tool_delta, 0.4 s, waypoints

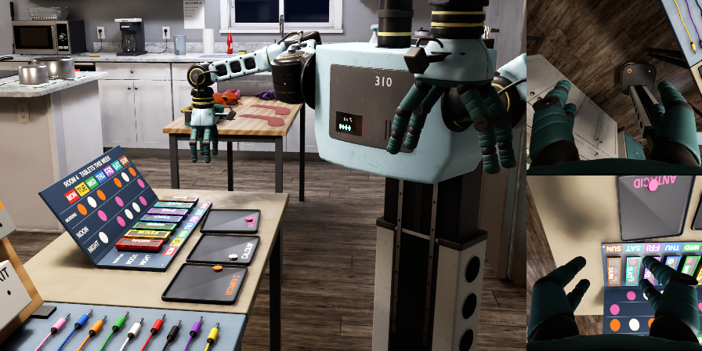R -167 407 1722, 0 100 -1, -15 -1 -99, 74, tips 19 -45 131, 19 45 131, -19 45 131, -19 -45 131. L 222 172 739, 0 100 0, -67 0 74, 112, tips 19 66 131, 19 -66 131, -19 -66 131, -19 66 131. Base. Camera 572, 0 26 96, 100 1 0

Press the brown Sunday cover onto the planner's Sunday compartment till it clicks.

done
